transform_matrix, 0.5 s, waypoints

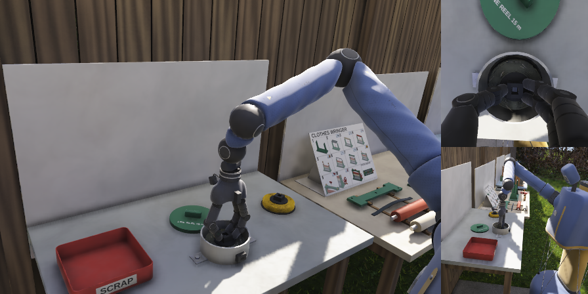R 646 -73 58, 0 0 -100, -34 -94 -1, 26, tips 0 -24 176, 15 25 177, -15 25 178. Base. Camera 173 678 652, 53 -78 -35, -81 -58 6
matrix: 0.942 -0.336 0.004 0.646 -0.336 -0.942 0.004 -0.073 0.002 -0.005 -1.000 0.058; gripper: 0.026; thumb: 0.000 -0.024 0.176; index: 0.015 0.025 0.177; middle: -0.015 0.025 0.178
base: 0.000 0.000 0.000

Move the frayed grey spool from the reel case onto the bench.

matrix: 0.942 -0.336 0.004 0.645 -0.336 -0.942 0.005 -0.074 0.002 -0.006 -1.000 0.091; gripper: 0.011; thumb: 0.000 0.002 0.165; index: 0.015 0.006 0.171; middle: -0.015 0.005 0.171
